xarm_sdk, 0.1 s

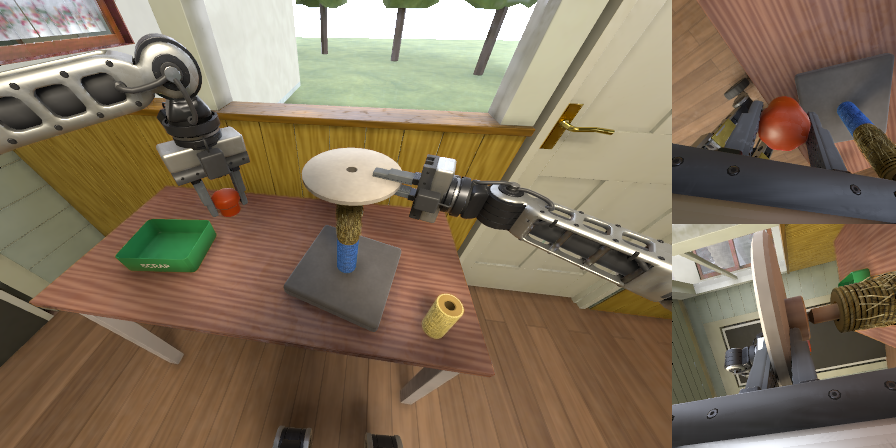R 498 -56 360, 36 93 -1, -1 -1 -100, 14. L 434 226 339, 0 0 -100, 68 -74 0, 44. Base. Head 3 44. Camera 122 5 602, 71 4 -70, 6 -100 0
right.set_servo_cartesian([498.5, -56.2, 360.5, -90.6, 0.1, -21.2])
right.set_gripper_position(107)
left.set_servo_cartesian([433.7, 225.5, 338.7, 180.0, 0.2, 42.6])
left.set_gripper_position(343)
base.move(0.0, 0.0, 0.0)
head.move(3.5, 44.4)

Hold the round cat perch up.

right.set_servo_cartesian([499.1, -69.4, 396.8, -89.9, -0.1, -22.7])
right.set_gripper_position(0)
left.set_servo_cartesian([431.4, 231.2, 305.3, 180.1, 0.1, 33.6])
left.set_gripper_position(266)
head.move(3.6, 44.3)
